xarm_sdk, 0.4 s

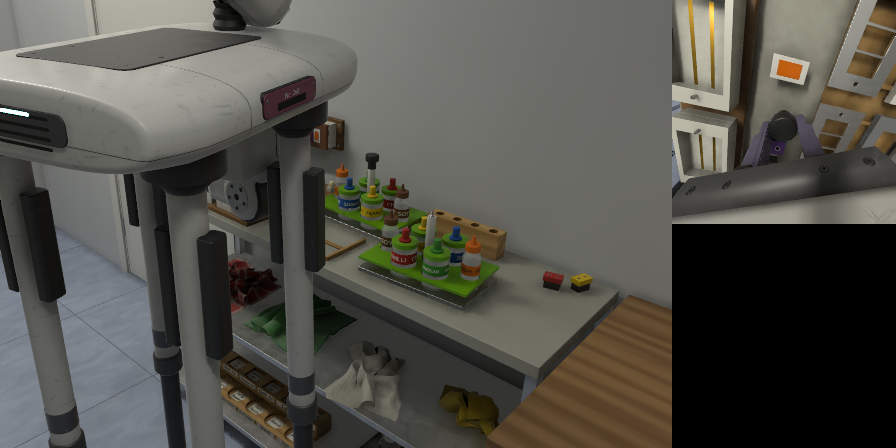R 736 347 40, -1 0 -100, 99 17 -1, 34. Base. Camera -710 -616 709, 82 39 -42, 44 -90 2
arm.set_servo_cartesian([736.3, 347.2, 40.4, -179.5, 0.1, 99.5])
arm.set_gripper_position(263)
base.move(0.0, 0.0, 0.0)

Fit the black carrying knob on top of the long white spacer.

arm.set_servo_cartesian([717.2, 294.6, 92.5, -179.6, 0.1, 110.5])
arm.set_gripper_position(0)
base.move(-0.1, 0.2, 0.0)
